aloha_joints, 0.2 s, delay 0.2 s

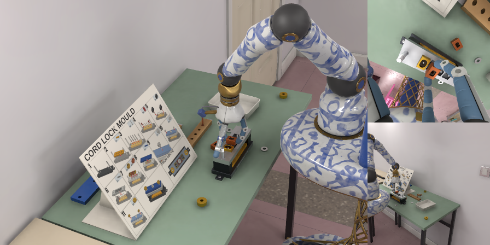R joints -68 40 -55 130 55 39 59, 383 118 100, 0 -1 -100, 4 -100 1, 95, tips 0 -118 121, 21 9 150, -22 11 151. Torso joints 584. Base. Camera -223 1465 1209, 41 -71 -57, -88 -47 -5
[-1.179, 0.693, -0.961, 2.272, 0.961, 0.675, 1.036, 0.67, 0.000, -0.118, 0.121, 0.021, 0.009, 0.150, -0.022, 0.011, 0.151, 0.584, 0.000, 0.000, 0.000]

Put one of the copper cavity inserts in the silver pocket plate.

[-1.162, 0.703, -0.938, 2.273, 0.982, 0.660, 1.020, 0.56, 0.000, -0.119, 0.121, 0.012, 0.008, 0.147, -0.013, 0.009, 0.148, 0.584, 0.000, 0.000, 0.000]
